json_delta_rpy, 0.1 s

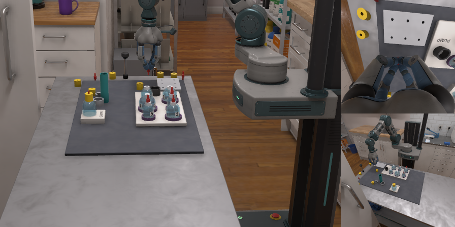R 464 -287 99, 1 0 -100, 65 76 0, 1, tips 0 -9 158, 10 0 159, 0 11 158, -10 0 158. Camera 539 1809 743, -7 -92 -38, -100 7 2

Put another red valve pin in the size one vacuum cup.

{"arm": {"position": {"x": 2.2, "y": 23.5, "z": 4.0}, "grip": 0.00, "index": {"index_x": -1.8, "index_y": 0.0, "index_z": -1.8}, "middle": {"middle_x": 1.0, "middle_y": -1.1, "middle_z": -1.8}, "ring": {"ring_x": 1.1, "ring_y": 0.0, "ring_z": -1.0}}}
